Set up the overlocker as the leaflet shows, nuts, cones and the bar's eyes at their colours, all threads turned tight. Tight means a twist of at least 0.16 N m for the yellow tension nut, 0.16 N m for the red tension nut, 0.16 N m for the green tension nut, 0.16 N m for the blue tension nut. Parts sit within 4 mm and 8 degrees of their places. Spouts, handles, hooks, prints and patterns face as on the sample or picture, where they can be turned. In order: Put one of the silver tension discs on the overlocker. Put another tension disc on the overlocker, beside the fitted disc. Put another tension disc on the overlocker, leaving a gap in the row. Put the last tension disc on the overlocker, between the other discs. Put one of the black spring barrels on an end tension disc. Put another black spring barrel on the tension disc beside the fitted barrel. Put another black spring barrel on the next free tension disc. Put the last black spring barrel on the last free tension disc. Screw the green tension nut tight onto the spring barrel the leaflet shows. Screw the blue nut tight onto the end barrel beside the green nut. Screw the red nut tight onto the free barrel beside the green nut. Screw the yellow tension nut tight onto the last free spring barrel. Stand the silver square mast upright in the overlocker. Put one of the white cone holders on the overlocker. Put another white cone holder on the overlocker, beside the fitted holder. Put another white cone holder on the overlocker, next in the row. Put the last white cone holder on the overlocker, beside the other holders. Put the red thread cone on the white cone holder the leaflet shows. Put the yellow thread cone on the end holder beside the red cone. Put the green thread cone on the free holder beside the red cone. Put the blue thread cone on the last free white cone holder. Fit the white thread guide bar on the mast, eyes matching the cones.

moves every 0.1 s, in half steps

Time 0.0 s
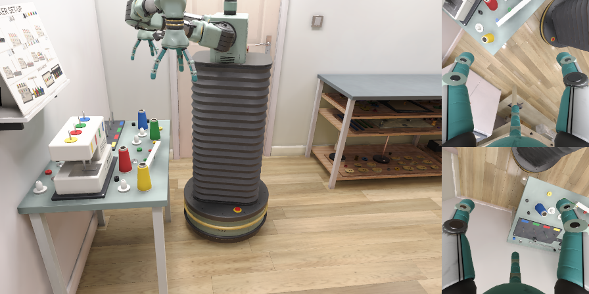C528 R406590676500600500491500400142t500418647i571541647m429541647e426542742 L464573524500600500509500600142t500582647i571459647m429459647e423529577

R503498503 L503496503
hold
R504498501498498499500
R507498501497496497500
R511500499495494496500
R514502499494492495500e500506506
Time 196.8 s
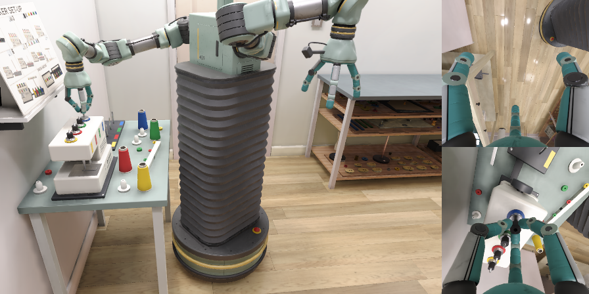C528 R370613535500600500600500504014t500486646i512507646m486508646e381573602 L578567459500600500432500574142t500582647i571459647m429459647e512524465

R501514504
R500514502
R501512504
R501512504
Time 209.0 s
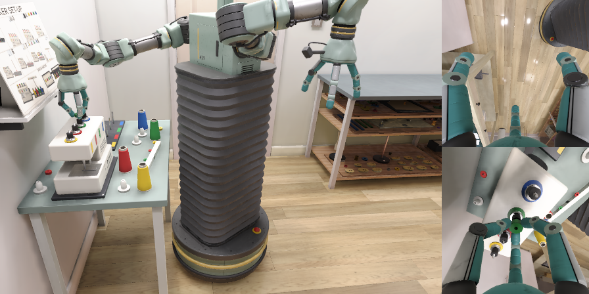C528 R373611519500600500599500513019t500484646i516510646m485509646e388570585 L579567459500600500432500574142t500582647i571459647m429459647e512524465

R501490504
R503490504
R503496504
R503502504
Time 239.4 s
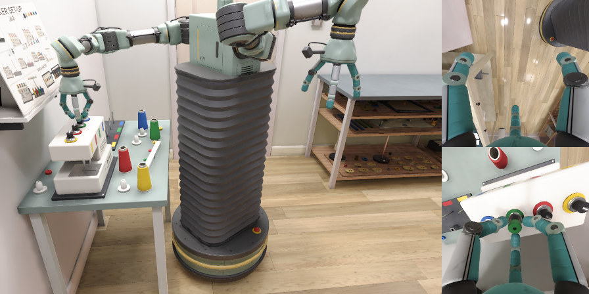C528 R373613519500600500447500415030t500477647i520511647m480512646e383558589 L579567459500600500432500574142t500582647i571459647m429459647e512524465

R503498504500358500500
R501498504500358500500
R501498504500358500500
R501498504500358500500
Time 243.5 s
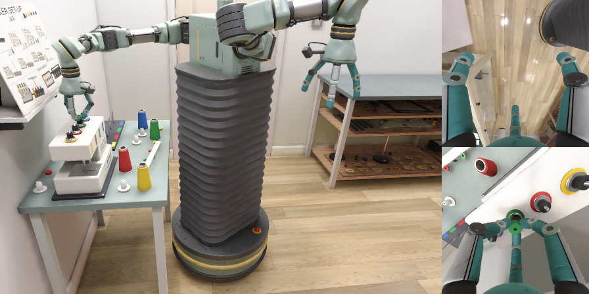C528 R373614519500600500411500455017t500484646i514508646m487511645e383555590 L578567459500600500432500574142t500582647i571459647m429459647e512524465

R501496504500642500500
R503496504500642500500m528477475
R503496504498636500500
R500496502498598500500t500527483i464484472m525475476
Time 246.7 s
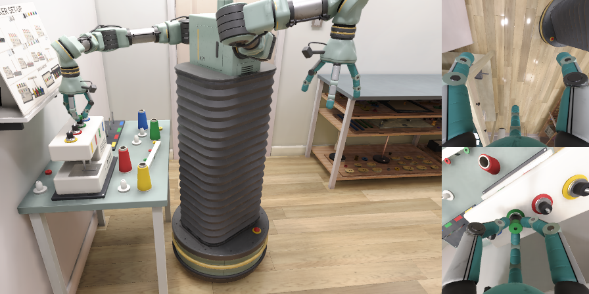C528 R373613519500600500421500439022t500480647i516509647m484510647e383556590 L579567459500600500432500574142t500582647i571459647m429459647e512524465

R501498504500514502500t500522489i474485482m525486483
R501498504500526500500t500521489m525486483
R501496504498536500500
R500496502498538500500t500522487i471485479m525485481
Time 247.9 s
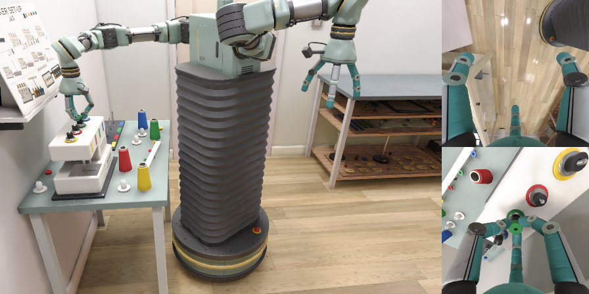C528 R373614519500600500404500471017t500484645i517505645m488511645e383554590 L578567459500600500432500574142t500582647i571459647m429459647e512524465

R500494502500526500500i463489474
Ri462490473m526475475
hold
R500494502i461492473m524473476
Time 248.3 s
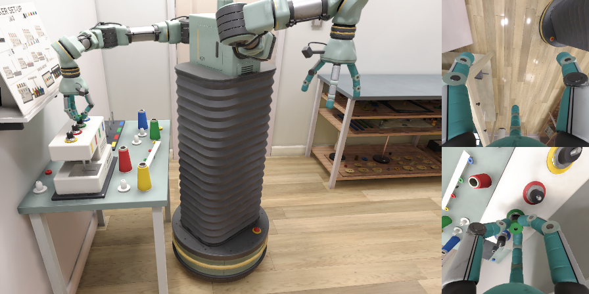C528 R373614519500600500402500481017t500484645i517503645m489512645e383553590 L578567459500600500432500574142t500582647i571459647m429459647e512524465

hold
Rt501525484i460494473m524472475
Rt500514493i477495488m515486489
Rt500500501i500499500m501500500
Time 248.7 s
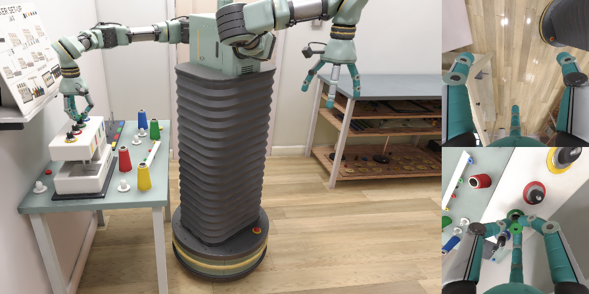C528 R373614519500600500402500481017t500484645i517504645m489512645e383553590 L578567459500600500432500574142t500582647i571459647m429459647e512524465

Rt500498500i501500500m499501500
Rt500498500i502501500m497501500
Rt500497499i502502500m497501500
Rt500495500i503505500m494501500
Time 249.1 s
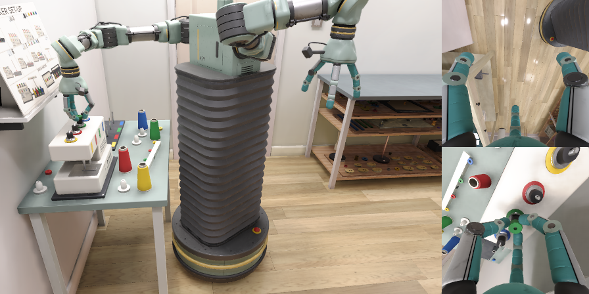C528 R373613519500600500402500482023t500480646i520504646m486514645e383553589 L579567459500600500432500574142t500582647i571459647m429459647e512524465

Rt500494500i502507500m493500500
Rt500496501m494499501
Ri500505501m496499501
hold
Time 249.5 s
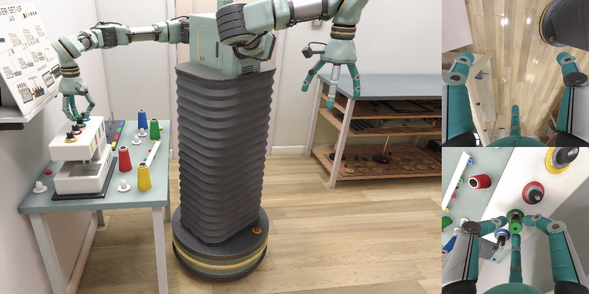C528 R373613519500600500402500482033t500475646i522511646m480513646e383553590 L579567459500600500432500574142t500582647i571459647m429459647e512524465

hold
Rm499500500
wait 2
R503480504t500499500i501501500m499500500
R501462506m499500500
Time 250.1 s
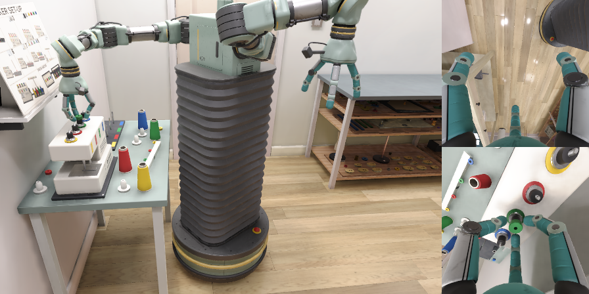C528 R373612519500600500402500482035t500475647i522513647m478513646e383552590 L578567459500600500432500574142t500582647i571459647m429459647e512524465

R497450523498508502500
R492454545499514504500
R484470577497522506500e472488574 Le492504501
R479490600497526506500
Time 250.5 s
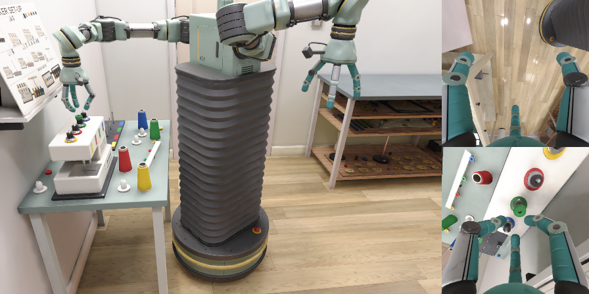C528 R371606526497600499401497490036t500474647i523513647m478513646e380547596 L579567459500600500432500574142t500582647i571459647m429459647e512524465

R477510614495528507500
R477526616495528505500
R478540620497528506500
R478552622497528506500
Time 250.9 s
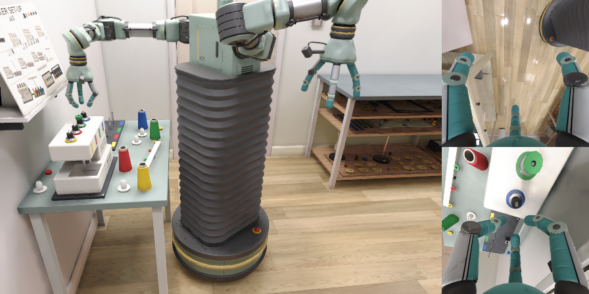C528 R367610545493600497400493506036t500474647i523513647m478513646e375549615 L578567459500600500432500574142t500582647i571459647m429459647e512524465

R478562626497528506500
R476568626495530505500
R472568625495530505500
R470568621496528503500
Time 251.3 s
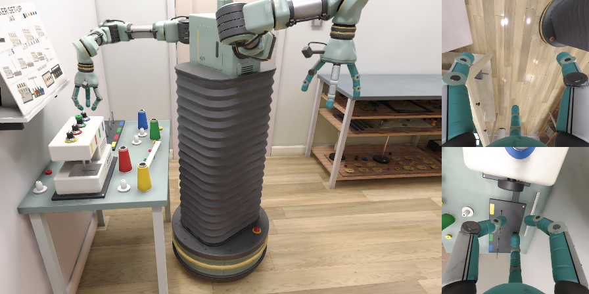C528 R363622565489599496403491523036t500474647i523513647m478513646e375555636 L578567459500600500432500574142t500582647i571459647m429459647e512524465

R467564615496526503500
R464562610498526500500
R456562609497528496500
R450564610499528494500
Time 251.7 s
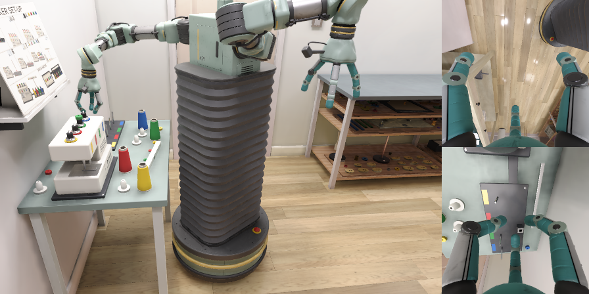C528 R356633583489599496408492538036t500474647i523513647m478513646e378559652 L578567459500600500432500574142t500582647i571459647m429459647e511524465

R444566614499528492500
R443566615499528492500
R441566615499530494500
R439566615501530494500
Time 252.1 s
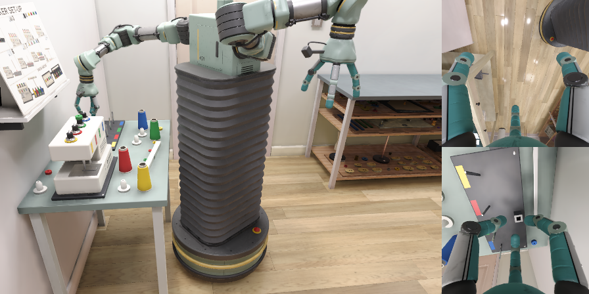C528 R347644602493600497415496552036t500474647i523513647m478513646e382562662 L578567460500600500432500574142t500582647i571459647m429459647e511524465

R441566615501530494500
R441566615501530494500
R441566615501530494500
R438566613501530496500
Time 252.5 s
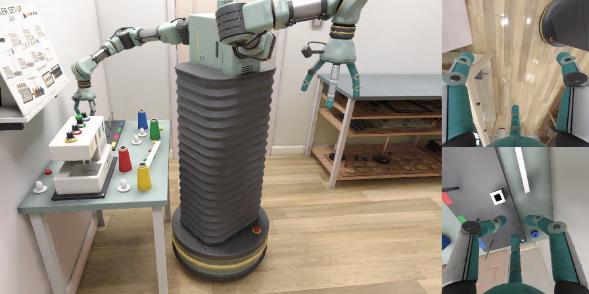C528 R337655621497600498425499566036t500474647i523513647m478513646e384566666 L578567460500600500432500574142t500582647i571459647m429459647e511524465

R440564611501530496500
R443562606501528496500
R454554593502524498500
R465542573502520498500
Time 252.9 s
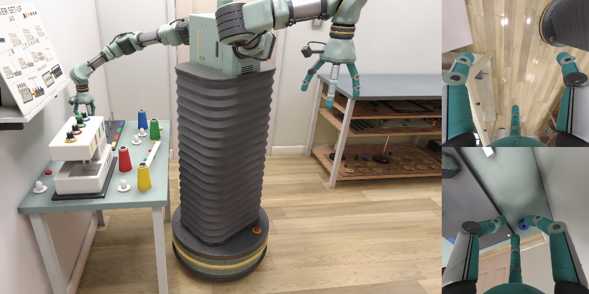C528 R327666637500600499436501577036t500474647i523513647m478513646e384572664 L578567460500600500432500574142t500582647i571459647m429459647e511524465

R480524545
hold
hold
hold
R502496500
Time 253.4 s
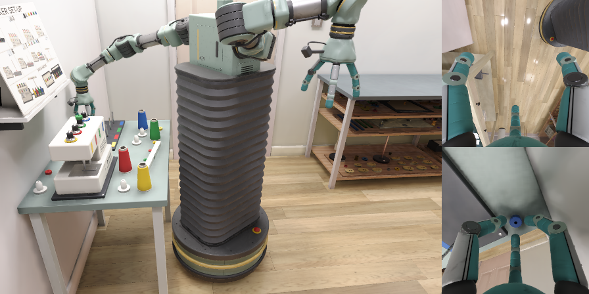C528 R325668641500600500439500579036t500474647i523513647m478513646e384575661 L578567460500600500432500574142t500582647i571459647m429459647e511524465

hold
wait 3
R504496497
hold
hold
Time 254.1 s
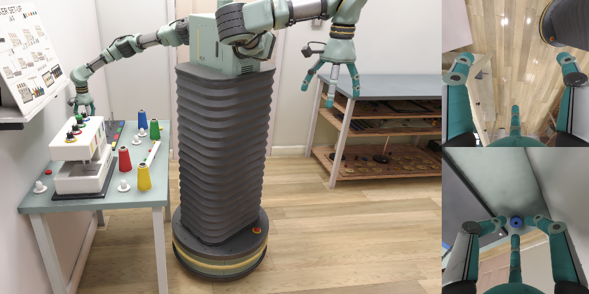C528 R325668641500600500439500579036t500474647i523513647m478513646e384575661 L578567460500600500432500574142t500582647i571459647m429459647e511524465

hold
R502506500
R502516500
R502524500
R502524500
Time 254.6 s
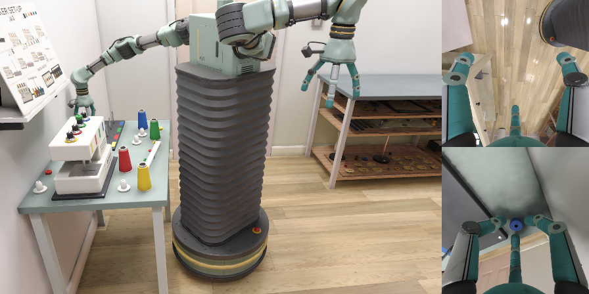C528 R325671641500600500439500579036t500474647i523513647m478513646e384577660 L578567460500600500432500574142t500582647i571459647m429459647e511524465

R502516500
hold
R502500502
hold
hold
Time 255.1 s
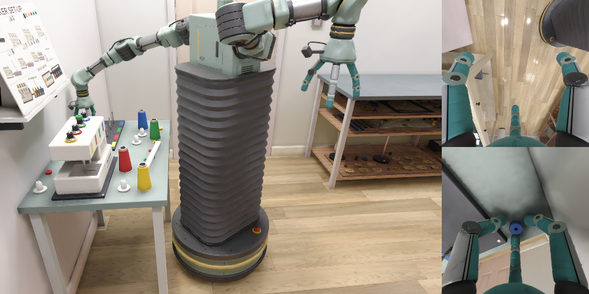C528 R325673641500600500439500579036t500474647i523513647m478513646e384578658 L578567460500600500432500574142t500582647i571459647m429459647e511524465

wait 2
Rt500504500i496498500m503498500
Rt500505500i495498500m504498500
Rt500505500m504498500
Rt500505500i495497500m504498500
Rt500505500i495497500m504498500
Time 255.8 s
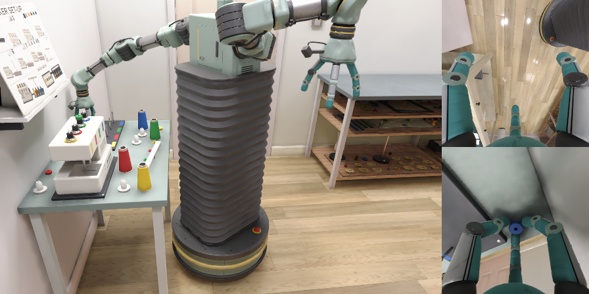C528 R325673641500600500439500579026t500480647i518511647m481511646e384578658 L578567460500600500432500574142t500582647i571459647m429459647e511524465

Rt500505500m504498500
Rt500505500i495497500m504497500
Rt500503499i495497498m504497498
Rt500508496i489493494m510494494
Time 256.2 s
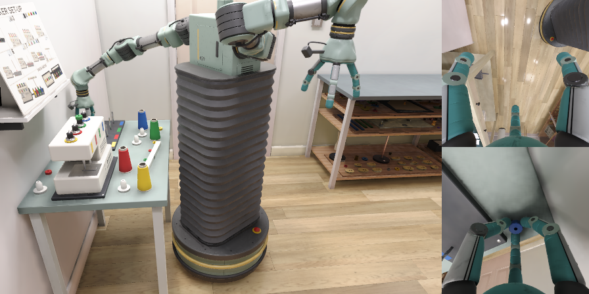C528 R325673641500600500439500579020t500483647i516509647m483510647e384578658 L578567460500600500432500574142t500582647i571459647m429459647e511524465

Rt500512493i483490490m516490490
Rt500513493i484491490m517491490
Rt500512494m516491491
hold
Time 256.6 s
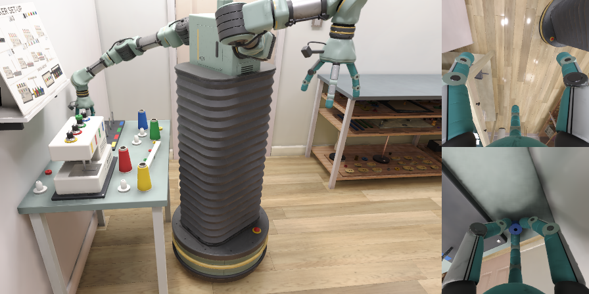C528 R325673641500600500439500579018t500484646i515508646m484509646e384578658 L578567460500600500432500574142t500582647i571459647m429459647e511524465

hold
R505482493500492502500
R508466487500482502500
R515448476499468504500
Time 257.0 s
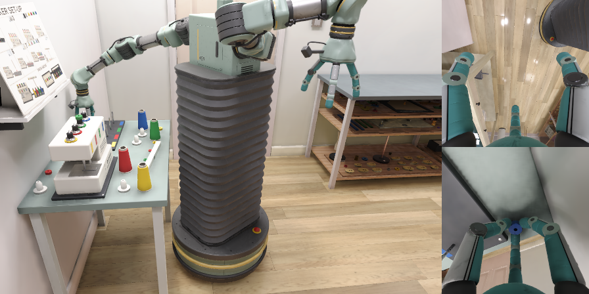C528 R326671640499600500435500576018t500484646i515508646m484509646e384577660 L578567460500600500432500574142t500582647i571459647m429459647e511524465

R525440462499458504500
R539432440499442504500
R550426419501430504500
R559420399501420504500e498458516
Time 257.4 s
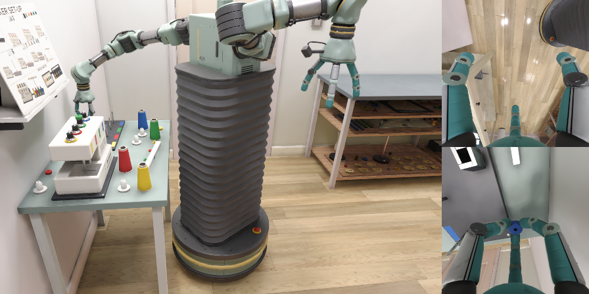C528 R332660630497600499414498551018t500484646i515508646m484509646e385570667 L578567460500600500432500574142t500582647i571459647m429459647e511524465

R566418388501414504500e492464501
R571420382503412504500i485493492
R573422379503410504500
R573422377503410506500
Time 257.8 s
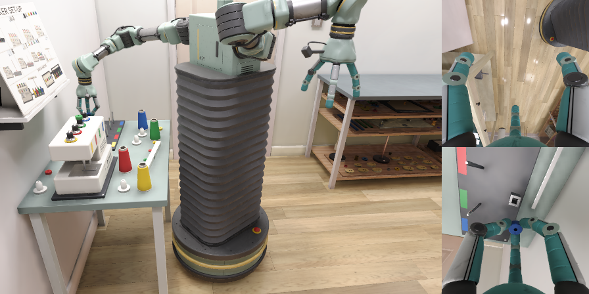C528 R343647611495600498400495503018t500484646i514508646m484509646e384564667 L578567460500600500432500574142t500582647i571459647m429459647e511524465

R573422377503410506500
R572422375503410506500
R573422377505412505500
R567424380505414505500
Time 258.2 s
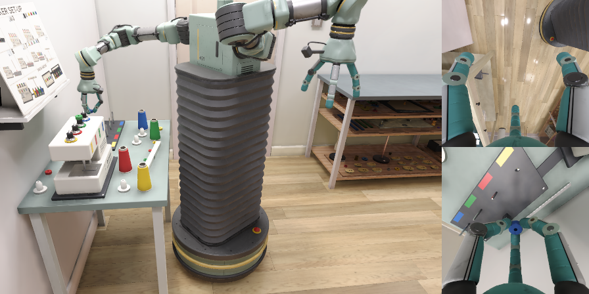C528 R354635590493600497412492454018t500484646i514508646m484509646e380563659 L578567460500600500432500574142t500582647i571459647m429459647e511524465

R563426385505418505500
R556430388506420503500
R552430386506422501500
R545428383508420499500
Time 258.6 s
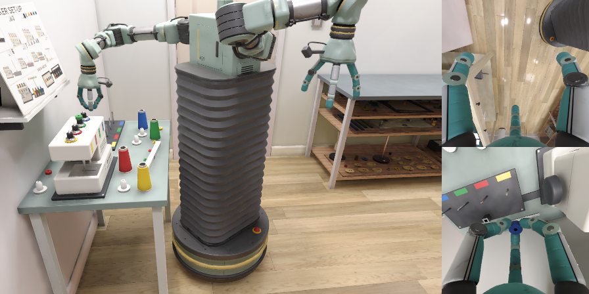C528 R363624571492600497442493419018t500484646i514508646m484509646e376560645 L578567459500600500432500574142t500582647i571459647m429459647e511524465

R543424379508418497500
R537426380508418497500
R533428383505420495500
R524436388505424495500
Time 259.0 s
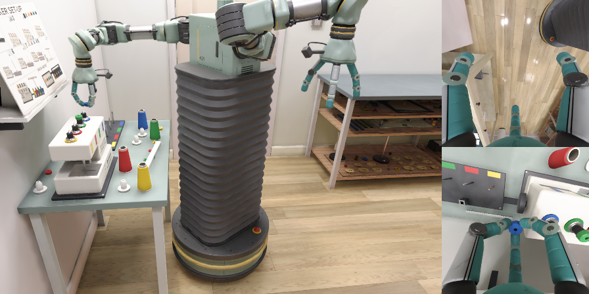C528 R369612551495600498484497401018t500484646i514508646m484509646e374555625 L578567459500600500432500574142t500582647i571459647m429459647e511524465

R518444395505428495500
R512460410503432494500
R509478428503440494500
R504498455501456496500
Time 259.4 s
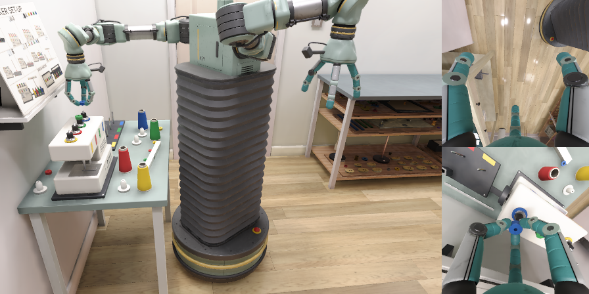C528 R371606536499600500522500402018t500484646i514508646m484509646e376553608 L578567459500600500432500574142t500582647i571459647m429459647e512524465

R503510475500472498500
R501512492
hold
hold
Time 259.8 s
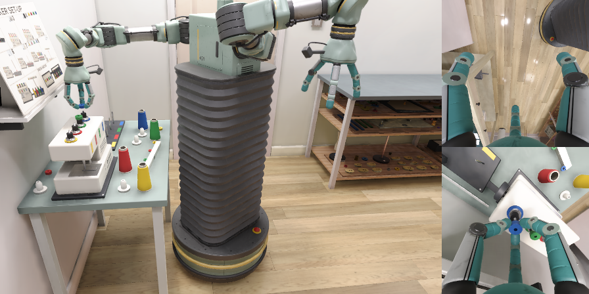C528 R371608534500600500530500405018t500484646i514508646m484509646e377555605 L578567459500600500432500574142t500582647i571459647m429459647e512524465

R501498504500500500500i485494492
hold
hold
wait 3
R501498506
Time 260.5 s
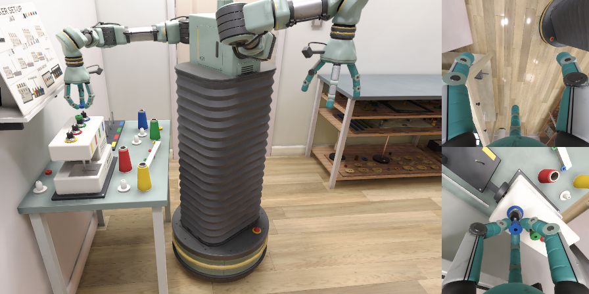C528 R371608534500600500530500405018t500484646i514509646m484509646e377555605 L578567459500600500432500574142t500582647i571459647m429459647e512524465

hold
hold
R501498504
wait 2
R501500504
R501504504
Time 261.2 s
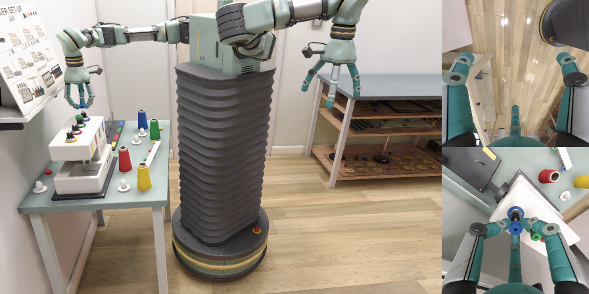C528 R371608535500600500530500405018t500484646i514509646m484509646e377555605 L578567459500600500432500574142t500582647i571459647m429459647e512524465

R501508504
R503512504t499511494m517492491
R502512502
R502514502
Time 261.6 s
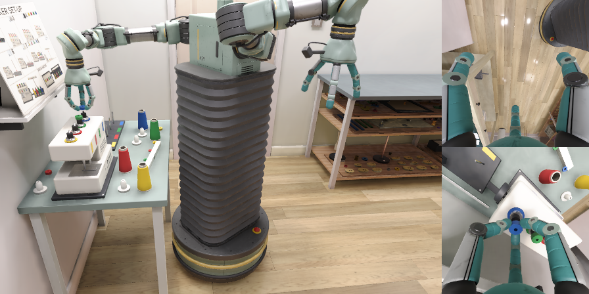C528 R371610535500600500530500405018t500484646i514509646m484510646e377556605 L578567459500600500432500574142t500582647i571459647m429459647e512524465

R500512502
R500512502
R501512504
R501512504
